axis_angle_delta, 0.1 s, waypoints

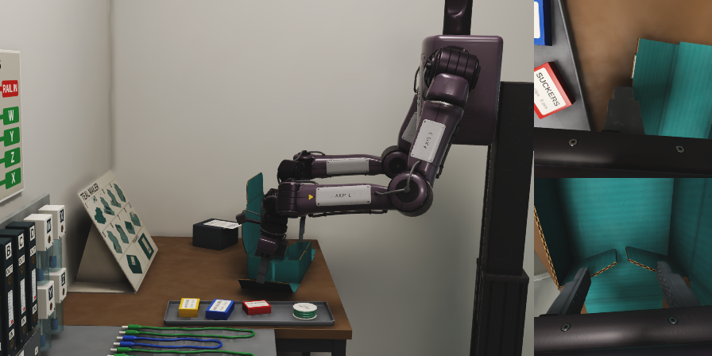R 502 -152 80, 3 -1 -100, 100 0 3, 73. L 514 203 57, 21 -2 -98, 1 -100 2, 0. Base. Camera 204 1823 589, 18 -97 -16, -98 -19 3

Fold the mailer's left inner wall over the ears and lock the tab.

right position: -0.3 0.2 -1.2; rotation: 0.98 0.04 -0.20 0.6; gripper: 7.3
left position: 0.2 -1.5 0.1; rotation: -0.84 -0.54 0.00 4.9
base: 0.0 0.0 0.0
